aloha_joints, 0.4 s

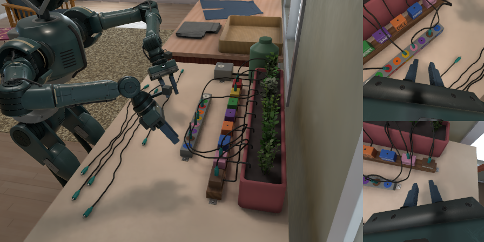R joints 102 59 -104 92 -107 55 16, 617 -340 174, 62 1 -78, 32 -92 24, 28. L joints 99 25 -101 101 -106 53 29, 525 -18 150, 44 -38 -82, -79 -60 -14, 28. Torso joints 325. Base. Camera 846 -1152 780, -21 81 -54, 97 23 -3
[1.735, 0.433, -1.770, 1.759, -1.856, 0.930, 0.505, 0.25, 1.782, 1.029, -1.807, 1.607, -1.871, 0.959, 0.287, 0.25, 0.325, 0.000, 0.000, 0.000]

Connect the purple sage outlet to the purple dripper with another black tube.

[1.782, 0.623, -1.797, 1.820, -1.660, 1.081, 0.158, 0.25, 1.820, 0.952, -1.835, 1.672, -1.812, 1.160, 0.141, 0.25, 0.325, 0.000, 0.000, 0.000]
